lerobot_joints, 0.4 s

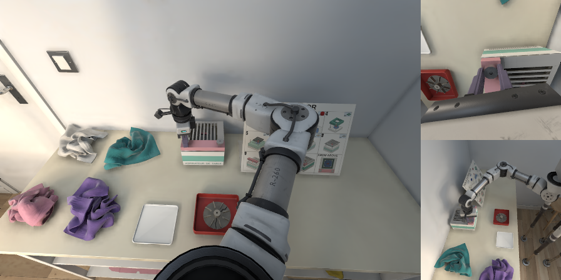R joints 33 97 -99 92 -83 81 138, 775 124 134, 0 0 -100, 98 19 0, 28. Torso joints 670. Base. Head 2 46. Camera 251 3 683, 70 3 -72, 4 -100 0
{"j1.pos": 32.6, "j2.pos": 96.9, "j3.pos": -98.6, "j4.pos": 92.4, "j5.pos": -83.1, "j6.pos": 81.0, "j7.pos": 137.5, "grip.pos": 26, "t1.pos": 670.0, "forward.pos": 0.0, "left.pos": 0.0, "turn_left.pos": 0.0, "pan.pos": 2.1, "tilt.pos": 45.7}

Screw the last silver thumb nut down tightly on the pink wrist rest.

{"j1.pos": 32.8, "j2.pos": 97.0, "j3.pos": -98.7, "j4.pos": 92.6, "j5.pos": -83.2, "j6.pos": 81.0, "j7.pos": 138.2, "grip.pos": 39, "t1.pos": 670.0, "forward.pos": 0.0, "left.pos": 0.0, "turn_left.pos": 0.0, "pan.pos": 2.1, "tilt.pos": 45.7}
